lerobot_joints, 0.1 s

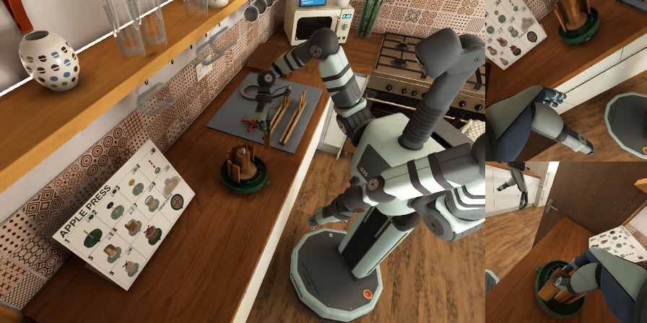R joints 157 18 -59 112 -71 -42 -43, 351 -350 216, -19 29 -94, 80 60 3, 1, tips 14 29 105, 13 47 106, 6 38 52, -9 36 47. L joints 168 3 29 139 1 -16 0, 304 54 161, -40 5 -92, -80 47 37, 81, tips 13 10 103, 18 -89 104, 3 -89 105, -11 -90 102. Torso joints 784. Base. Camera 705 368 941, -22 -63 -75, -94 34 -1
{"right_j1.pos": 157.5, "right_j2.pos": 18.4, "right_j3.pos": -59.0, "right_j4.pos": 112.4, "right_j5.pos": -71.3, "right_j6.pos": -41.8, "right_j7.pos": -42.7, "right_grip.pos": 1, "right_thumb_x.pos": 13.6, "right_thumb_y.pos": 29.1, "right_thumb_z.pos": 105.3, "right_index_x.pos": 13.4, "right_index_y.pos": 46.7, "right_index_z.pos": 106.4, "right_middle_x.pos": 5.6, "right_middle_y.pos": 38.2, "right_middle_z.pos": 52.2, "right_ring_x.pos": -8.8, "right_ring_y.pos": 36.0, "right_ring_z.pos": 46.6, "left_j1.pos": 167.8, "left_j2.pos": 3.4, "left_j3.pos": 28.9, "left_j4.pos": 139.3, "left_j5.pos": 0.8, "left_j6.pos": -16.5, "left_j7.pos": 0.4, "left_grip.pos": 100, "left_thumb_x.pos": 12.6, "left_thumb_y.pos": 10.3, "left_thumb_z.pos": 103.3, "left_index_x.pos": 17.7, "left_index_y.pos": -89.0, "left_index_z.pos": 104.3, "left_middle_x.pos": 3.4, "left_middle_y.pos": -89.5, "left_middle_z.pos": 105.3, "left_ring_x.pos": -10.6, "left_ring_y.pos": -90.1, "left_ring_z.pos": 102.1, "t1.pos": 784.3, "forward.pos": 0.0, "left.pos": 0.0, "turn_left.pos": 0.0}

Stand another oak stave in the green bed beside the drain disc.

{"right_j1.pos": 152.3, "right_j2.pos": 17.9, "right_j3.pos": -47.2, "right_j4.pos": 107.4, "right_j5.pos": -70.1, "right_j6.pos": -42.1, "right_j7.pos": -41.5, "right_grip.pos": 0, "right_thumb_x.pos": 14.5, "right_thumb_y.pos": 39.6, "right_thumb_z.pos": 101.7, "right_index_x.pos": 15.2, "right_index_y.pos": 35.0, "right_index_z.pos": 102.5, "right_middle_x.pos": 5.6, "right_middle_y.pos": 38.2, "right_middle_z.pos": 52.2, "right_ring_x.pos": -8.8, "right_ring_y.pos": 35.6, "right_ring_z.pos": 47.4, "left_j1.pos": 167.8, "left_j2.pos": 3.4, "left_j3.pos": 28.8, "left_j4.pos": 139.3, "left_j5.pos": 0.7, "left_j6.pos": -16.4, "left_j7.pos": 0.3, "left_grip.pos": 100, "left_thumb_x.pos": 12.6, "left_thumb_y.pos": 10.3, "left_thumb_z.pos": 103.3, "left_index_x.pos": 17.8, "left_index_y.pos": -89.0, "left_index_z.pos": 104.3, "left_middle_x.pos": 3.4, "left_middle_y.pos": -89.5, "left_middle_z.pos": 105.3, "left_ring_x.pos": -10.6, "left_ring_y.pos": -90.1, "left_ring_z.pos": 102.1, "t1.pos": 784.2, "forward.pos": 0.0, "left.pos": 0.2, "turn_left.pos": 0.0}
